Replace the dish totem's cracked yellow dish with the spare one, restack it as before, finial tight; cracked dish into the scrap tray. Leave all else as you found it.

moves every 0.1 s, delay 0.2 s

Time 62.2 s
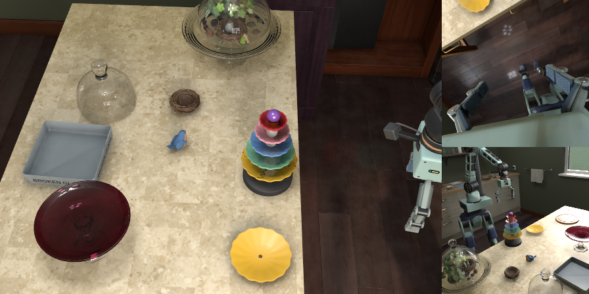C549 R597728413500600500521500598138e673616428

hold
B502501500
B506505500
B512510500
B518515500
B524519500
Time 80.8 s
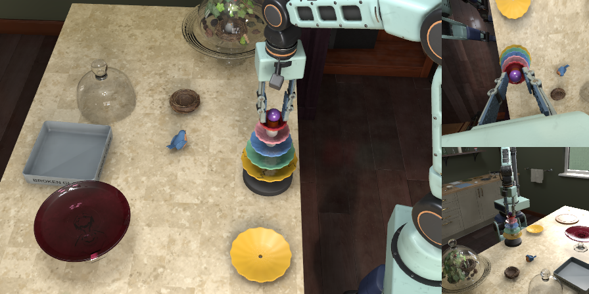C549 R529722469500600500400500509039e585618411

R500500500500560499500
R500500500500559499500
R500500501500559500500
R500500501500559500500
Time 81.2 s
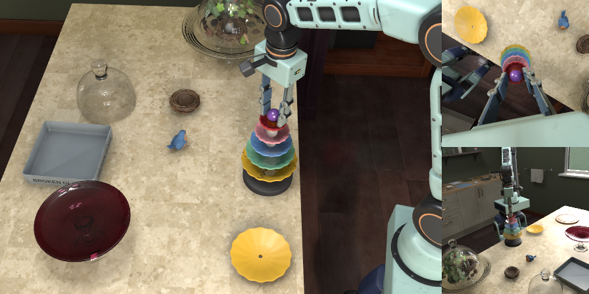C549 R529722469500600500455500589039e584618410

R500500500500559500500
R500500500500559500500
R500500500500559500500
R500500500500559500500
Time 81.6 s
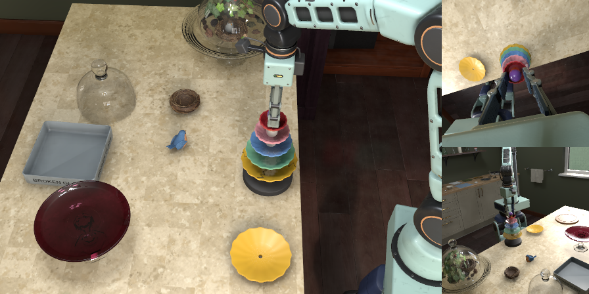C549 R528722469500600500531500595039e583618408

R500500500500558500500
R500500500500559500500
R500500500500559500500
R500500500500559500500
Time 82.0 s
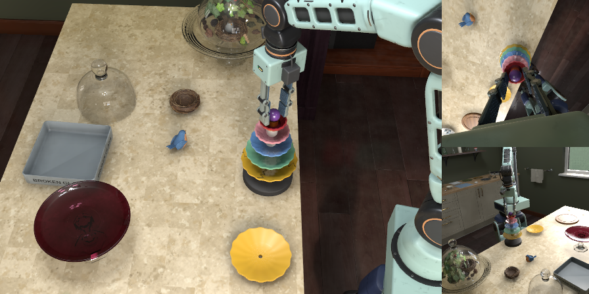C549 R529722469500600500597500524039e581619407

R500500500500559500500
R500500500500559500500
R500500500500559500500
R500500500500559500500
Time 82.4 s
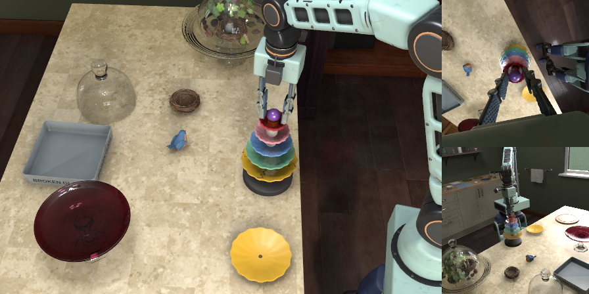C549 R529722469500600500586500449039e580619406

R500500500500558500500
R500500500500559500500
R500500500500559500500
R500500500500559500500
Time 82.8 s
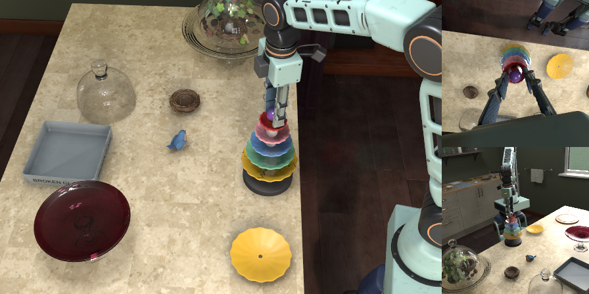C549 R528722469500600500514500401039e578619404

R500500500500546500483
R500500500500522500500
hold
hold
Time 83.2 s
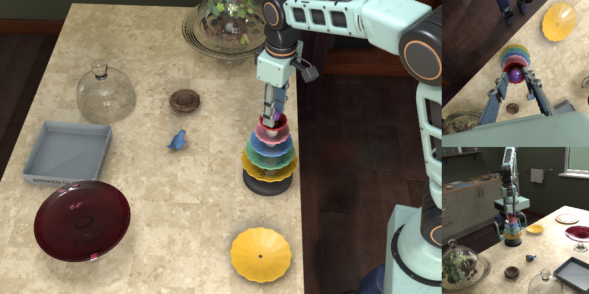C549 R528722469500600500442500419030e577619403

hold
hold
R500500500500487500500
R500500500500463500500
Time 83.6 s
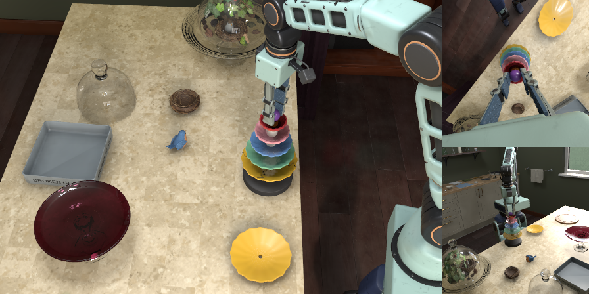C549 R528722469500600500442500419029e577619403

R500500500500447500500
R500500500500441500500
R500500500500441500500
R500500500500442500500
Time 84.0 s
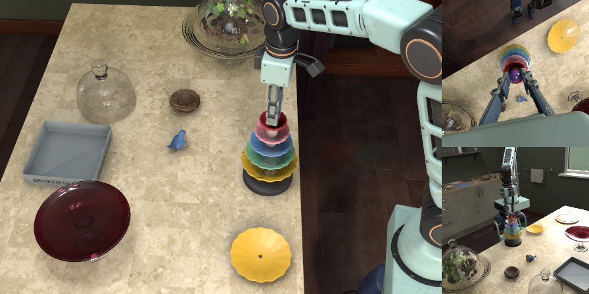C549 R528722469500600500497500400029e578619405

R500500500500441500500
R500500500500440500500
R501500500500441500500
R501500500500441500500
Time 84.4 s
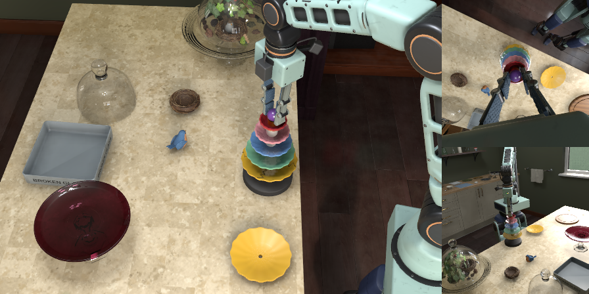C549 R528722469500600500576500435029e580619406

R501500500500441500500
R501500500500441500500
R501500500500441500500
R501500500500441500500
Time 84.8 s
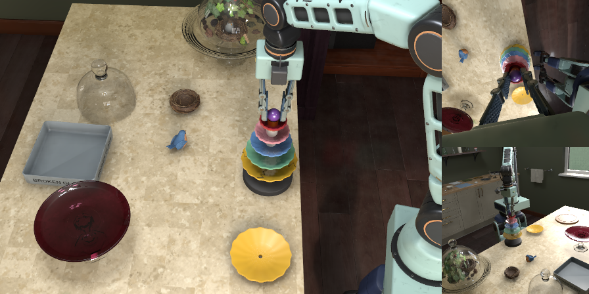C549 R528722469500600500598500519029e581619407

R501500500500441500500
R501500500500441500500
R501500500500441500500
R501500500500441500500
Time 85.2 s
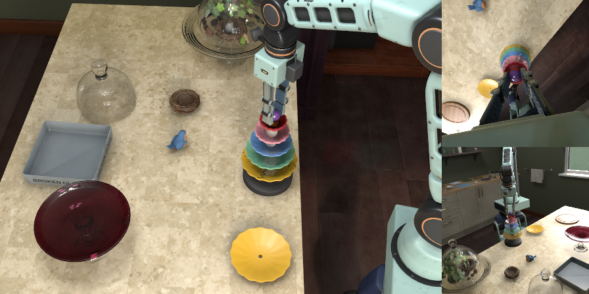C549 R528722469500600500536500593029e583618408

R501500500500441500500
R501500500500441500500
R501500500500441500500
R501500500500441500500
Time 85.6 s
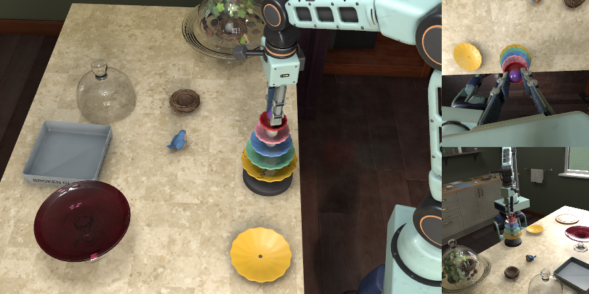C549 R528722469500600500460500591029e584618409

R501500500500440500500
R501500500500441500500
R501500500500441500500
R501500500500441500500
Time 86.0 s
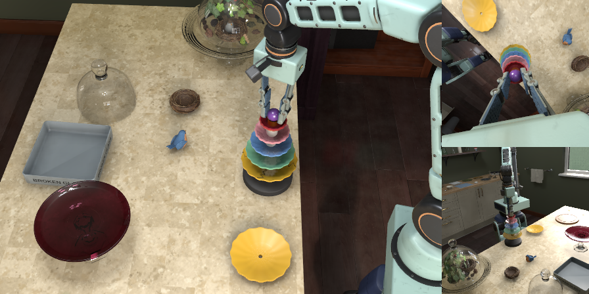C549 R528722469500600500401500515029e586618411

R501500500500455500500
R500501500500478500500
R500501500500494500500
hold
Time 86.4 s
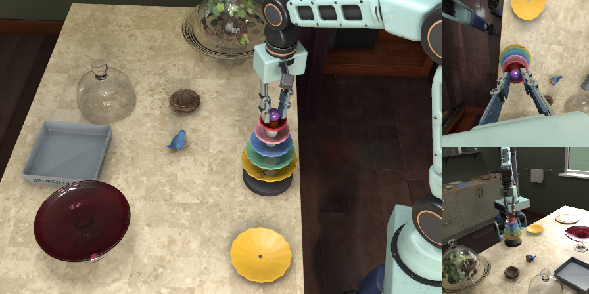C549 R528721469500600500411500454029e586618412

hold
R500501500500500500510
hold
hold
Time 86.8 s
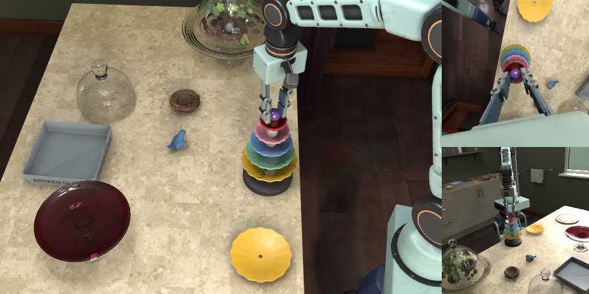C549 R528722469500600500412500452030e586618412

hold
R500499500500514500500
R500499500500538500500
R500500500500553500500
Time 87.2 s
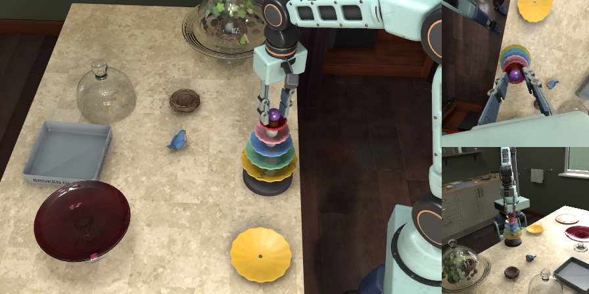C549 R529722469500600500411500454039e586618411

R500500500500558500500
R500500500500559500500
R500500500500559500500
R500500500500559500500
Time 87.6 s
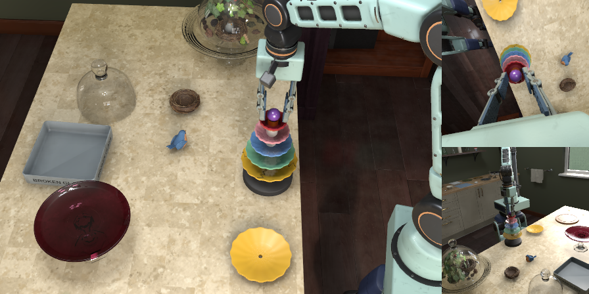C549 R529722469500600500409500542039e585618410

R500500500500559500500
R500500500500559500500
R500500500500559500500
R500500500499558500500
